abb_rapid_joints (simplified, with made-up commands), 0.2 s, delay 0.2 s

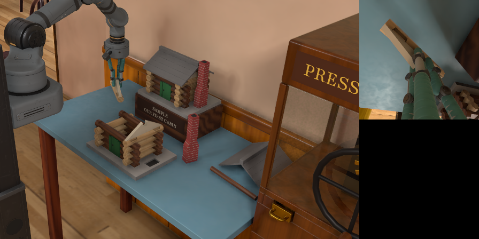R joints -56 47 62 75 -13 50 -66, 601 197 104, 1 0 -100, 88 -48 1, 18. Torso joints 863. Base. Camera -585 -1221 997, 65 57 -50, 69 -73 7
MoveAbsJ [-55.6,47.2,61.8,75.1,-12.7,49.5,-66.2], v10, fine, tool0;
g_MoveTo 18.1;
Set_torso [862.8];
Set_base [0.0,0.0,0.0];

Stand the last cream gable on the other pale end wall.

MoveAbsJ [-62.7,64.7,47.8,95.2,-11.7,43.2,-54.9], v500, fine, tool0;
g_MoveTo 9.1;
Set_base [0.0,0.1,0.0];
